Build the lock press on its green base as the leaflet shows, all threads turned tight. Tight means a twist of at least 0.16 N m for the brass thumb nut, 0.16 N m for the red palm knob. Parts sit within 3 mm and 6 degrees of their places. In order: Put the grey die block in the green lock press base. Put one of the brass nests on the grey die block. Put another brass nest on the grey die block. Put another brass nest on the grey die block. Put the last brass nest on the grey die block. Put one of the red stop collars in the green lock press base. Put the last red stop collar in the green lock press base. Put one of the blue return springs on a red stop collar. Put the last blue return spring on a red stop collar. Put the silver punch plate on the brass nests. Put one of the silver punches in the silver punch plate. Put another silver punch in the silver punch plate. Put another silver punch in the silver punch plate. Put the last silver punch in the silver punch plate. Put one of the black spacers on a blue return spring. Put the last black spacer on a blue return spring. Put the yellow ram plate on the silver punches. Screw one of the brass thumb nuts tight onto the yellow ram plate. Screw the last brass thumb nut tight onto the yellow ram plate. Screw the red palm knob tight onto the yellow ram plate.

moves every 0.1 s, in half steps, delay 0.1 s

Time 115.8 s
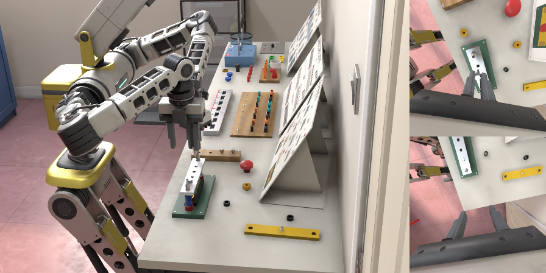C526 R480676590500600500599500484051e423644552 L483711651500600501577500436013e493633719

L502522501
L499518502
L500510500
hold
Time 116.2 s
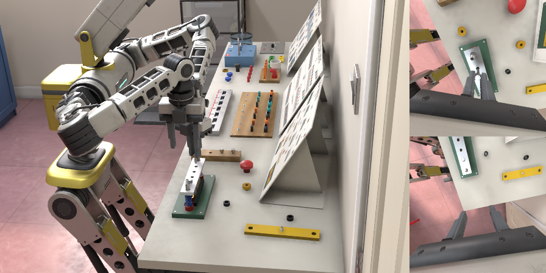C526 R480676590500600500599500484051e423644552 L483715650500600500577500436013e494636717

hold
hold
L500506500
L500512500499500502500
L500514500
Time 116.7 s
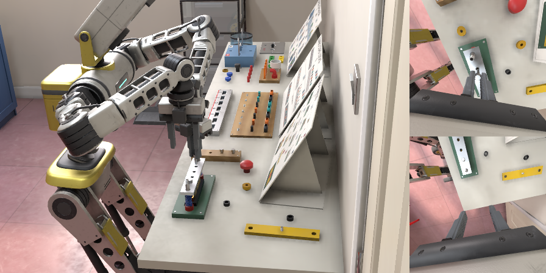C526 R479676590500600500599500484051e423644552 L483716650500600500577500436013e494637717

L500512500
L500512500
L500514500
L500518500
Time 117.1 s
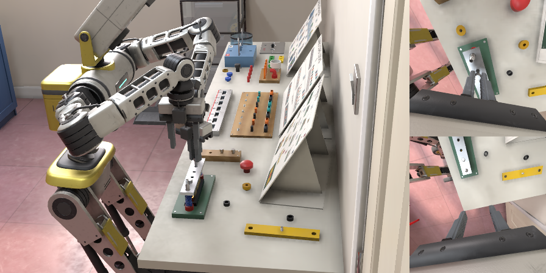C526 R479676590500600500599500484051e423644552 L483719650499600500577500436013e494638717

L500522500
L498520499
L500514500
L500508500
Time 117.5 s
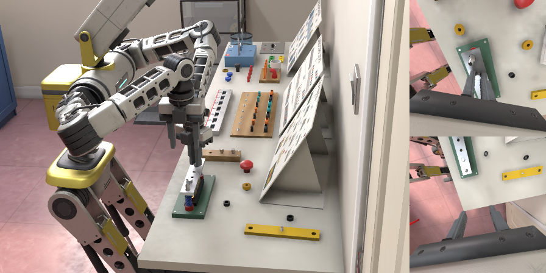C526 R480676590500600500599500484051e423644552 L483723650499600500577500436013e495641716

L500506500
hold
hold
hold
L500500500500500500510
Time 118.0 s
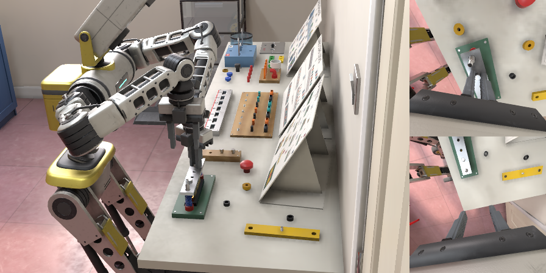C526 R479676590500600500599500484051e423644552 L483725650499600500577500436013e495641716

L500498500
L500488500
L500476500
L501466503500498500500
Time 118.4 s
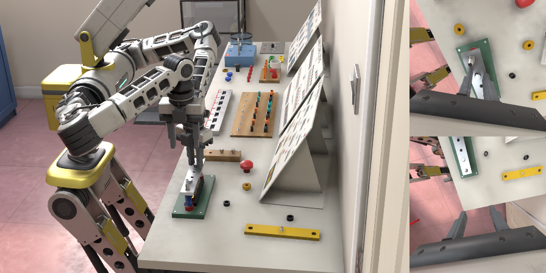C526 R480676590500600500599500484051e423644552 L483723650499600500577500436023e495641716

L505456509500494500500
L519446527500486500500
L534444548500482500507
L549462572500478500500
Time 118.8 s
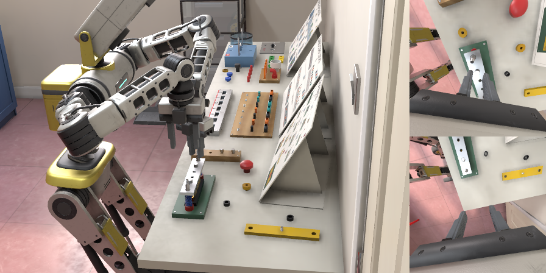C526 R479676590500600500599500484051e423644552 L485714653500600500580500440023e494636721

L561488589500474500500e497490592
L567510596500472500500e495500593
L565522595502472501500e493512586
L563532595502472501500e492520579
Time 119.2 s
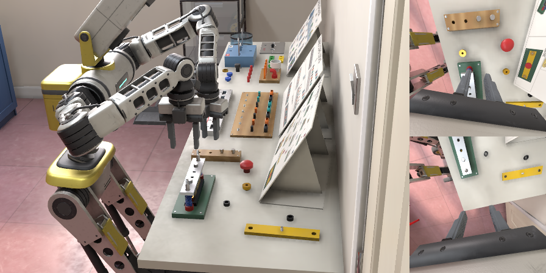C526 R479676590500600500599500484051e423644552 L497710671500600499590500456030e494634740

L562538592502472501500e490524572
L554546580501476498500e492528557
L545550566501480498500e494528541
L528548542500486500500
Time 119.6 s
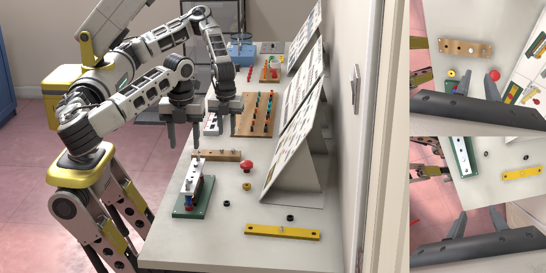C526 R480676590500600500599500484051e423644552 L510718690500600499597500475030e492639756

L515542521500492500500
L506530511501496498500
L501520509
L498510504
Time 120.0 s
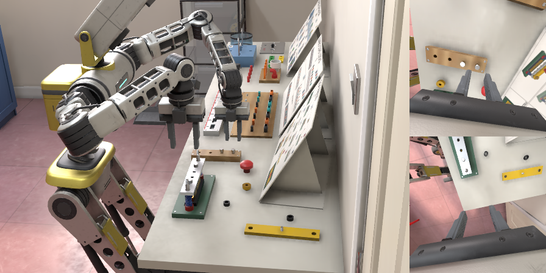C526 R479676590500600500599500484051e423644552 L514727697500600499598500483030e492644759

hold
hold
L498518499
L498538499
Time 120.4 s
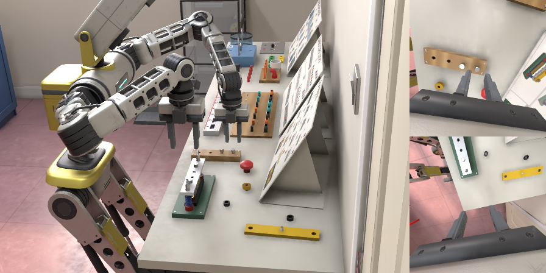C526 R479676590500600500599500484051e423644552 L514729697500600500599500483030e492644760

L498544499
L500538500
L499524502
L500510500
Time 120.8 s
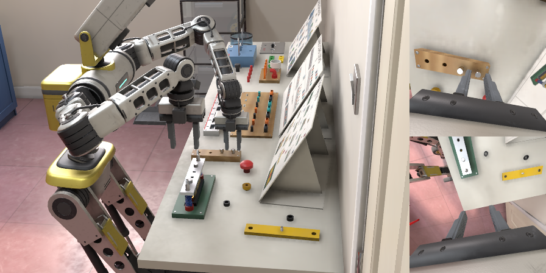C526 R480676590500600500599500484051e423644552 L514737697500600500599500483030e493648758

hold
L500500500
L500500500502500501470
hold
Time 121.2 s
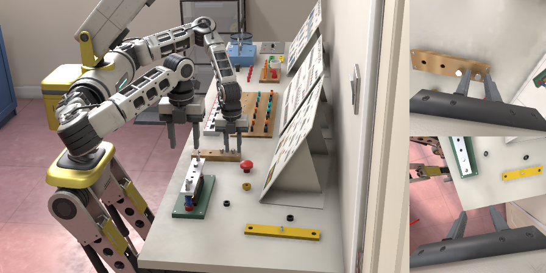C526 R479676590500600500599500484051e423644552 L514738697500600500599500483030e493649758

hold
hold
L500498500
L500486500
L500472500
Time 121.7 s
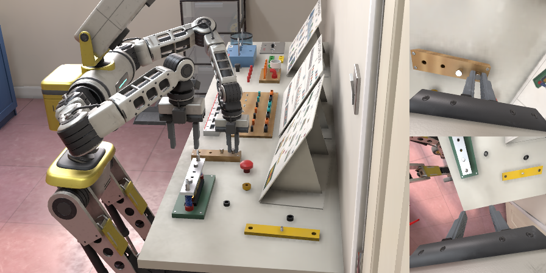C526 R479676590500600500599500484051e423644552 L514738697500600500599500483013e494649757

L500468500
L499474502e494480504
L500486500
hold
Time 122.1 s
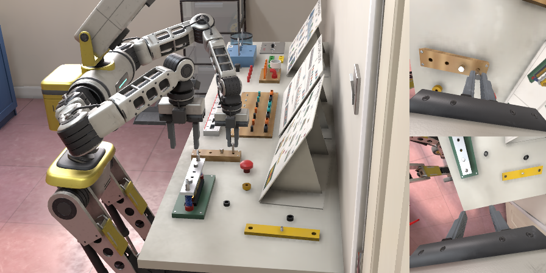C526 R479676590500600500599500484051e423644552 L513733697500600500599500483013e492646759

L500500500
hold
L500498500
L500488500
L499478497
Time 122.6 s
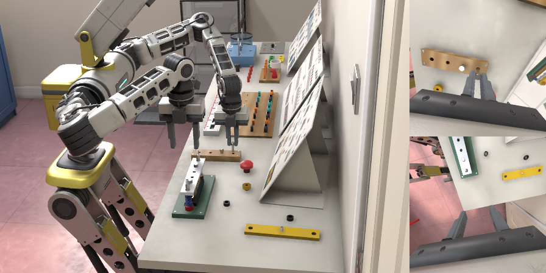C526 R479676590500600500599500484051e423644552 L513732697500600500599500483013e492645758

L493468486500504500500
L484464470499508502500
L469462442500514500500
L456462417500518500500
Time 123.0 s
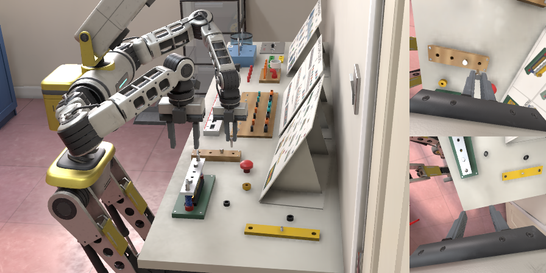C526 R480676590500600500599500484051e423644552 L512726695500600500598500481013e492642757

L448464404500522500500
L445464400500524500500e510476416
L445464400500524500500e504476411
L446464398497526501500e498480409
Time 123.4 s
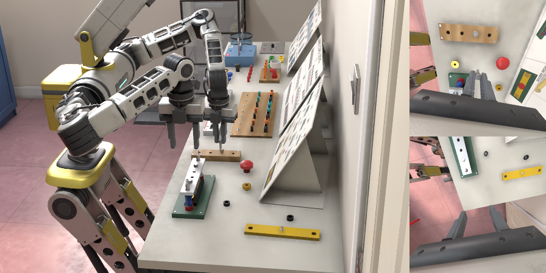C526 R480676590500600500599500484051e423644552 L501717674500600501594500465013e495638742

L446466398497526501500e496490410
L444468398498526499500e490494407
L445476400500524500500e484498405
L450486406500520500500
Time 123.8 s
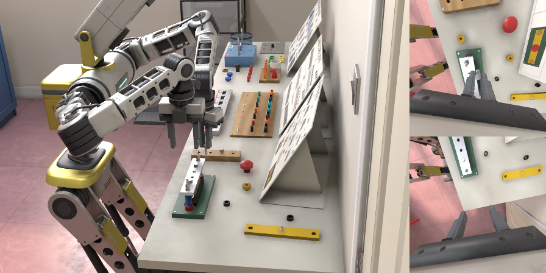C526 R480676590500600500599500484051e423644552 L489710652500600500585500447013e494635721

L459506425498516499500
L471524449498512499500
L487528473
L497524492499502502500
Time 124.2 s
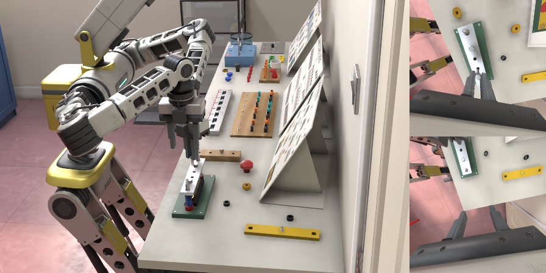C526 R479676590500600500599500484051e423644552 L480710636500600500577500437013e490637705

L500520500
L502516501
L500510500
hold
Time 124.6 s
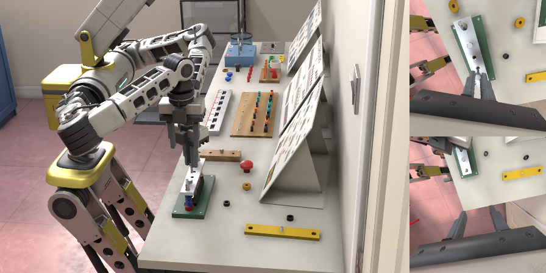C526 R480676590500600500599500484051e423644552 L480715635499600500577500436013e491640703

hold
hold
L500508500501500498500
L501514498
L501514498
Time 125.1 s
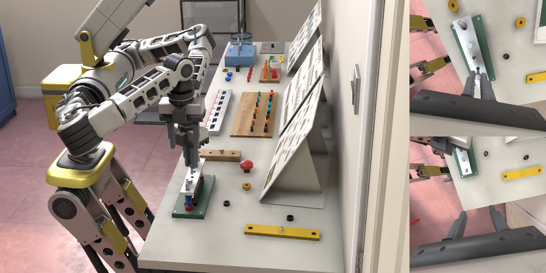C526 R479676590500600500599500484051e423644552 L480715635499600500577500436013e491640703

L500510500
L498510499
L498514499
L500520500
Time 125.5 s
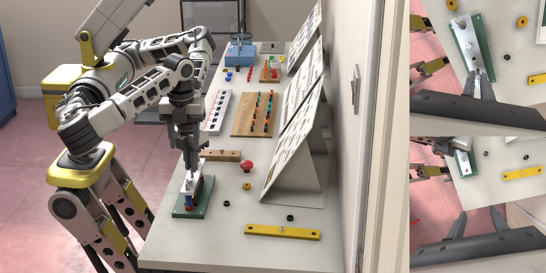C526 R480676590500600500599500484051e423644552 L480718634500600500577500436013e491641702

L500522500
L500520500
L500514500
L500508500
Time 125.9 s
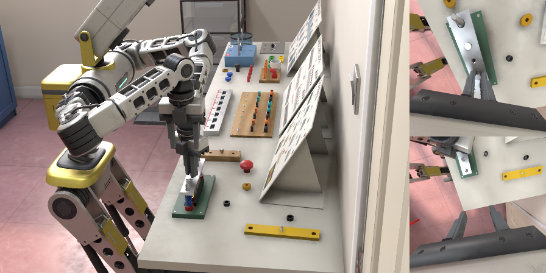C526 R480676590500600500599500484051e423644552 L480723634500600500577500436013e491644701

L500506500
hold
hold
hold
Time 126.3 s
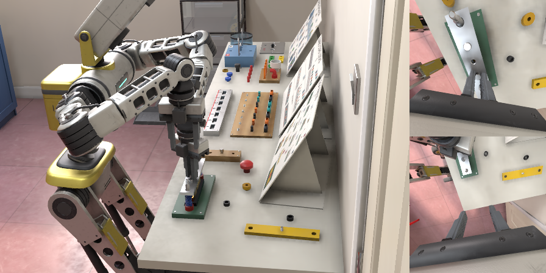C526 R479676590500600500599500484051e423644552 L480725634500600500577500436013e491645701

L500500500500500500510
L500498500
L500488500
L502476501
L500462504500498500500
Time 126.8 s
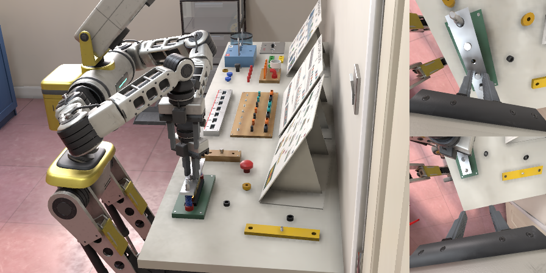C526 R480676590500600500599500484051e423644552 L480724634500600500577500436023e491644701

L504450512500494500500
L514440536500488500500
L526436563500484500507
L535452590500480500500e510458593
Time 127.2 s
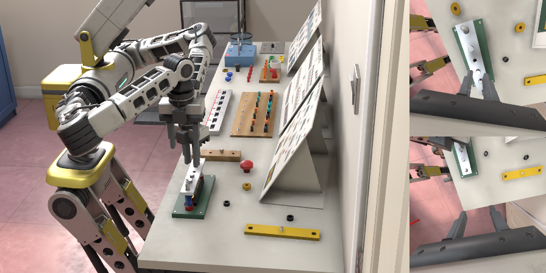C526 R479676590500600500599500484051e423644552 L481713638500600500580500440023e492638707

L540472605500478500500e508468607
L544490610500478500500e505484610
L543502612502476501500
L543510612502476501500
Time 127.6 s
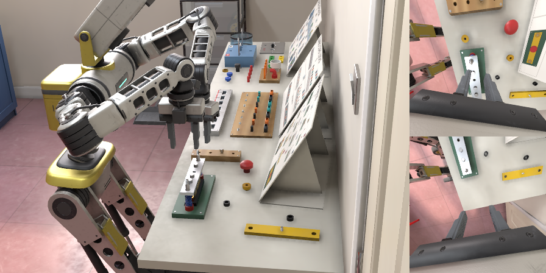C526 R479676590500600500599500484051e423644552 L490706659501600499588499453030e493631729

L543518612502476501500
L542530610500478500500
L539542602500478500500e481522589
L531558584502480501500e485526563
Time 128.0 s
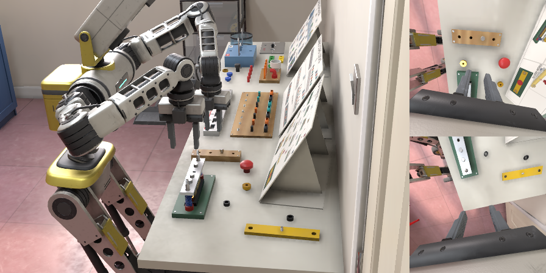C526 R479676590500600500599500484051e423644552 L499710684501600499595499470030e491634753

L523568561502484501500e494534541
L514564534502490501500e503532519
L507548516500494500500e506520502
L501534507501496498500
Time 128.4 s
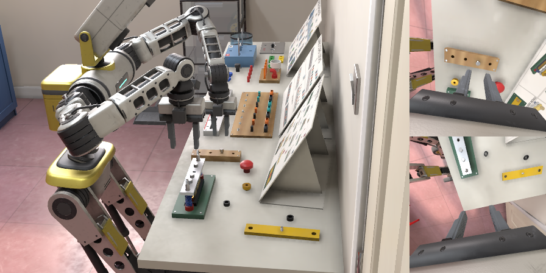C526 R480676590500600500599500484051e423644552 L504723698500600500598500481030e489641763

L500522506
L500510504500500500500
hold
hold
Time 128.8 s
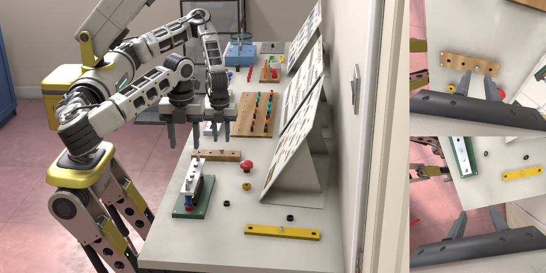C526 R479676590500600500599500484051e423644552 L504728699500600500599500483030e490643763

hold
L497518501
L497538501
L500544500
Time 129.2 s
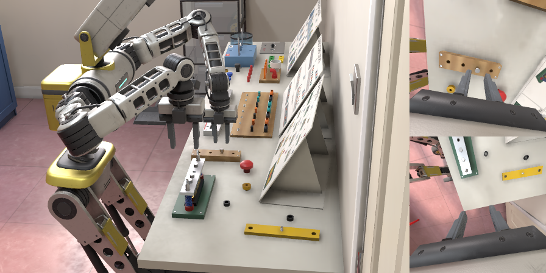C526 R479676590500600500599500484051e423644552 L504731699500600500599500483030e490644763

L500538500
L500524500
L500510500
L500502500
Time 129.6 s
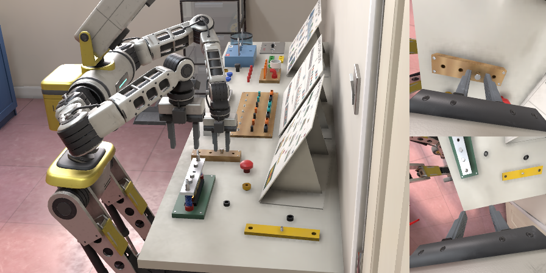C526 R480676590500600500599500484051e423644552 L504738699500600500599500483030e492648761

hold
L500500500500500500470
L500500500
hold
hold
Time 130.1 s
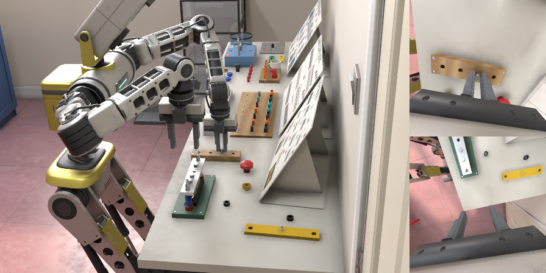C526 R479676590500600500599500484051e423644552 L504738699500600500599500483013e492648761

L500498500
L500486500
L500472500
L500470500
L500474500
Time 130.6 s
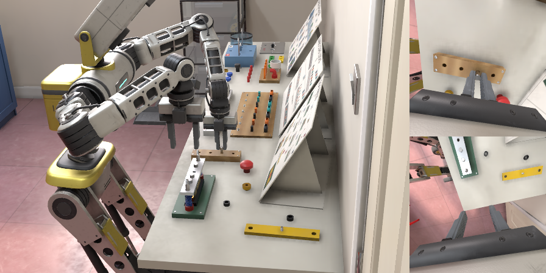C526 R480676590500600500599500484051e423644552 L504735699500600500599500483013e491647762

L500484500
hold
hold
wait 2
L500490500
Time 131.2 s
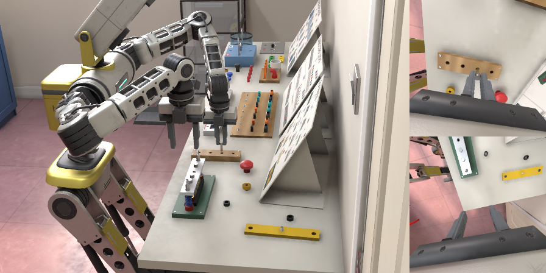C526 R479676590500600500599500484051e423644552 L504731699500600500599500483013e490645763

L499476497
L497462492500504500500
L493452480500508500500e496468490
L482442454500514500500e503462465
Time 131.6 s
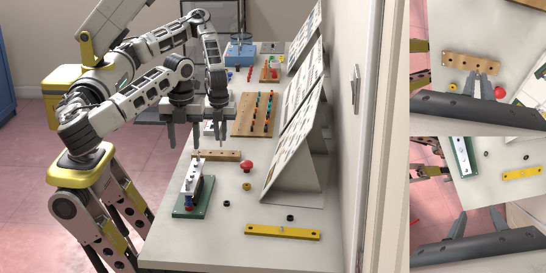C526 R479676590500600500599500484051e423644552 L503725698500600500598500481013e490643763

L471436428500518500500
L465440410500522500500
L462446403500524500500
L460452397500526500500
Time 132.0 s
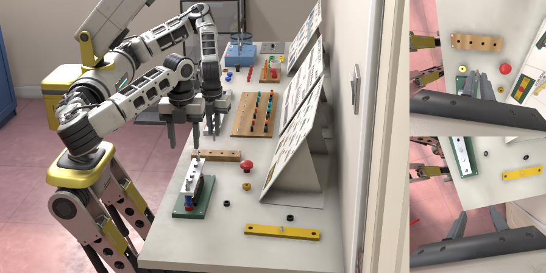C526 R479676590500600500599500484051e423644552 L497712682500600500594500467013e491635752

L458456397500526500500
L458464395499526502500e499482400
L458474395499526502500
L460494402498524499500
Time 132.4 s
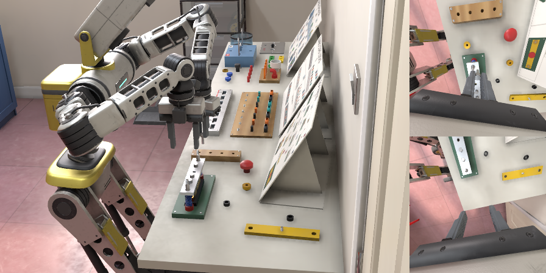C526 R479676590500600500599500484051e423644552 L488703659500600500586500449013e493631731

L465518415498520499500
L478540442498514499500
L489550469498510499500
L496544490500506500500
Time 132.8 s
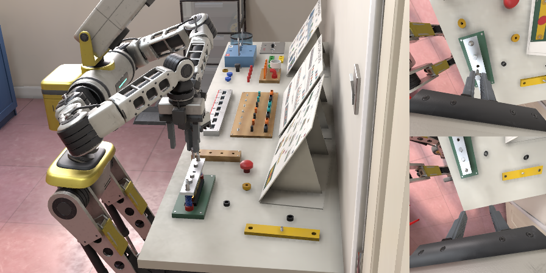C526 R479676590500600500599500484051e423644552 L482709643500600500578500438013e492634713

L499530497
L500520500
L502516501
L502510501
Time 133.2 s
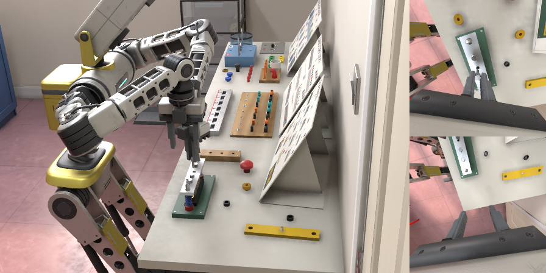C526 R479676590500600500599500484051e423644552 L481715642500600500577500436013e493638710

hold
hold
hold
L499504502497500501500
L501510503
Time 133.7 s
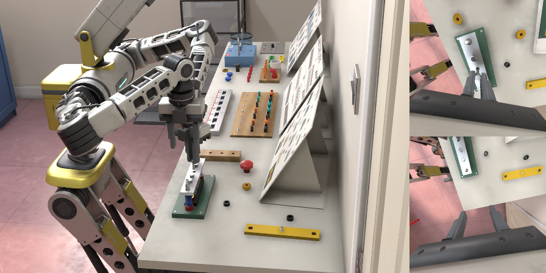C526 R479676590500600500599500484051e423644552 L481716642500600500577500436013e493638710

L502512501
L502510501
L500512500
L500514500
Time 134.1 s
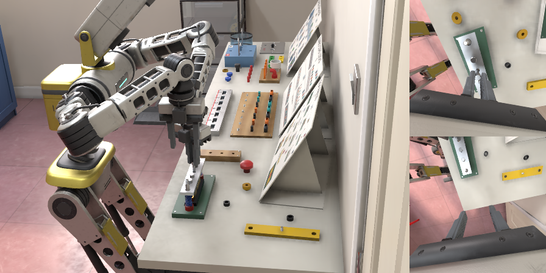C526 R479676590500600500599500484051e423644552 L482718643500600499577500436013e493640710

L500518500
L500522500
L500520500
L500516500
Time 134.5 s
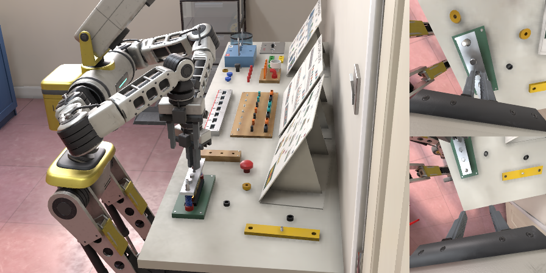C526 R479676590500600500599500484051e423644552 L482722643500600499577500436013e494642710

L500510500
hold
hold
L500500500
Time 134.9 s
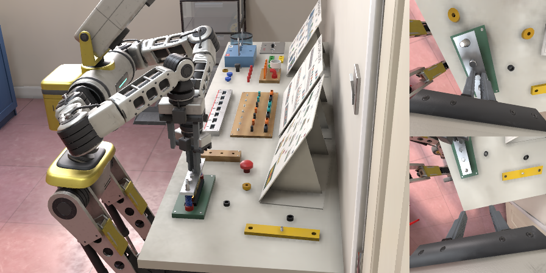C526 R479676590500600500599500484051e423644552 L482724643500600499577500436013e494643709

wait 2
L500500500500500500510
L500498500
L500488500
R501502503500500500485 L500476500
R507512509 L501462503e494474509
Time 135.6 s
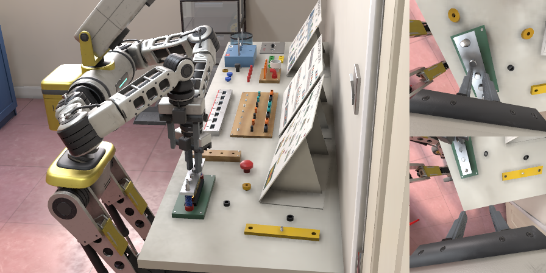C526 R480676590500600500599500484051e423644552 L482723643500600499577500436023e494643709

R514528519 L503450510
R525552534 L509430532
R536572549 L517418554
R544586561e553506517 L523424576
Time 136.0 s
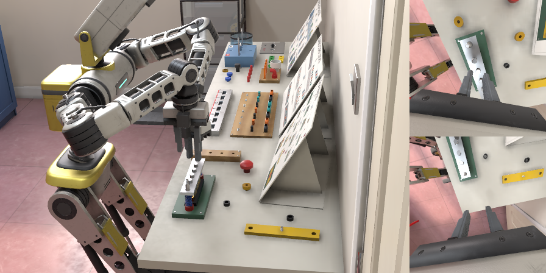C526 R483683594500600500599500484036e427645553 L482712646500600499577500436023e493636714

R545590564 L527436593
R545592564 L529448604
R547594564 L529456609
R547594564 L531464610e476492613
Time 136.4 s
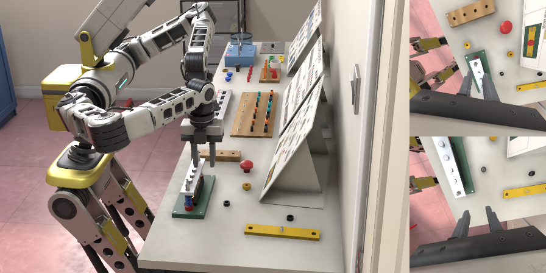C526 R492702608499600500599501484036e440648558 L488697665500600499577499436023e492629736

R548592563501502498500 L533468610
R545588559 L532468612
R539584553 L532468612
R526568537 L532468612e452516593
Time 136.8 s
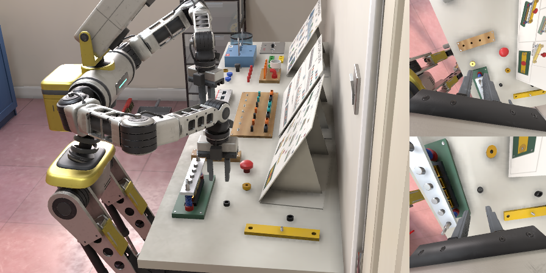C526 R501720620499600500599501483036e456655568 L494690686500600498577499436023e485630761

R516552519 L532468612503500499500
R507534503 L532468612
R500524496 L533468610
L529472600
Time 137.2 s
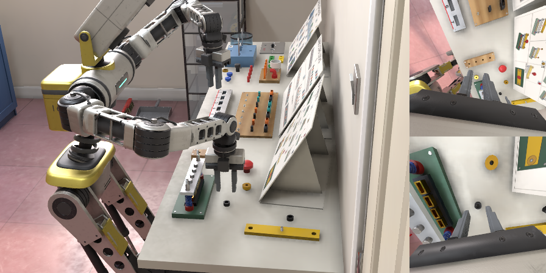C526 R506734627500600500599500483036e461661573 L500683710500600499577499436023e474635780

R499504497 L525478583
L517484559
L512490535e485500509
Re501494498 L507496516
